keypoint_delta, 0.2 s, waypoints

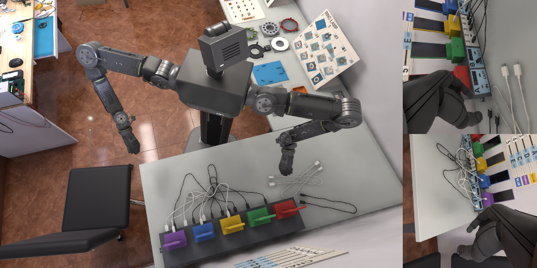R -364 1136 374, -29 90 -32, 74 0 -67, 15, tips 13 20 105, 13 59 105, 6 37 62, -8 34 55, -18 33 50. L 441 1186 273, 52 77 -37, 61 -3 80, 16, tips 13 -19 104, 13 -59 105, 5 -37 62, -8 -34 55, -18 -33 50. Base. Camera 2103, -1 93 38, 100 1 0

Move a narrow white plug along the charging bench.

R500500500t500500500i500500500m500500499r500500500l500500499 L498509500497499493497503505t500500500i499500500m500500500r500500500l500500500 B500500500
